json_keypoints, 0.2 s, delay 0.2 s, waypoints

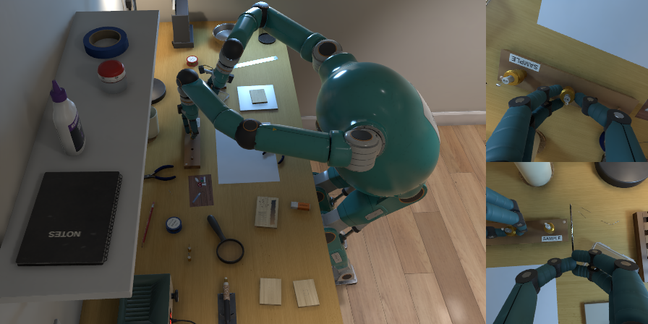R 537 -202 95, 37 0 -93, -2 -100 -1, 0, tips 0 4 134, 12 15 135, -12 14 135. L 605 -84 49, 0 -1 -100, -29 96 -1, 16, tips 0 19 145, 12 -15 147, -12 -12 147. Base. Camera 541 1232 1294, -6 -68 -73, -100 8 1
{"right": {"points": [491.7, -201.7, 205.8, 536.9, -192.0, 94.6, 536.5, -212.0, 94.5], "thumb": [0.0, 4.2, 133.7], "index": [11.5, 14.5, 134.6], "middle": [-11.5, 13.8, 134.6]}, "left": {"points": [604.6, -82.7, 169.2, 599.9, -66.8, 49.0, 610.3, -101.0, 49.3], "thumb": [0.0, 19.4, 145.3], "index": [11.5, -15.0, 146.9], "middle": [-11.5, -11.9, 146.8]}, "base": [0.0, 0.0, 0.000]}

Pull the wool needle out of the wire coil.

{"right": {"points": [492.1, -201.0, 205.9, 537.3, -191.3, 94.7, 536.8, -211.3, 94.5], "thumb": [0.0, 20.8, 119.7], "index": [11.5, -0.4, 126.8], "middle": [-11.5, -1.2, 125.5]}, "left": {"points": [604.4, -82.2, 169.3, 600.8, -68.0, 49.2, 609.4, -97.6, 49.4], "thumb": [0.0, 16.2, 144.4], "index": [11.5, -12.7, 145.8], "middle": [-11.5, -7.4, 145.8]}, "base": [0.0, 0.2, 0.000]}
